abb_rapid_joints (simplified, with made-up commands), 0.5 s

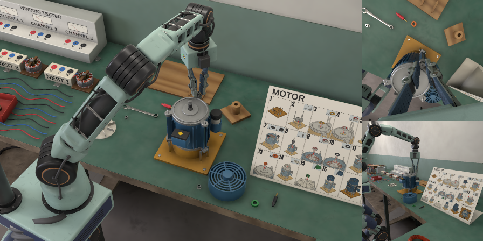R joints 58 35 59 89 -31 74 -48, 514 -158 207, 0 0 -100, 80 -60 0, 16. Torso joints 295. Camera -557 -752 1358, 58 36 -73, 51 -86 -2
MoveAbsJ [58.5,34.6,59.4,89.2,-30.6,74.1,-48.2], v10, fine, tool0;
g_MoveTo 16.2;
Set_torso [295.0];

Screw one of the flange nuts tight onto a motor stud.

MoveAbsJ [63.0,40.4,69.7,89.3,-38.6,77.6,-90.2], v100, fine, tool0;
g_MoveTo 0.2;
